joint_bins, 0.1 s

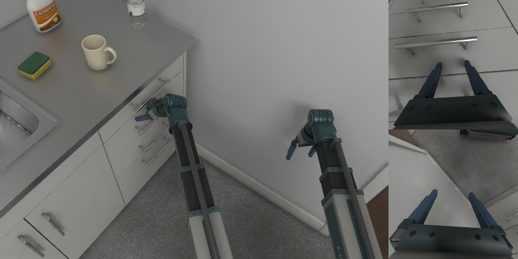R joints 9 52 80 0 -90 -9, 576 -258 655, 0 -1 -100, 0 100 -1, 80. L joints 4 116 138 -31 -60 50, 816 324 715, 47 47 -75, -71 71 0, 57. Torso joints 404. Camera -3 285 1755, 56 -12 -82, -16 -99 3

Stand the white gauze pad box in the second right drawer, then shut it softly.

128 128 128 128 128 128 255 126 125 125 127 127 130 180 128
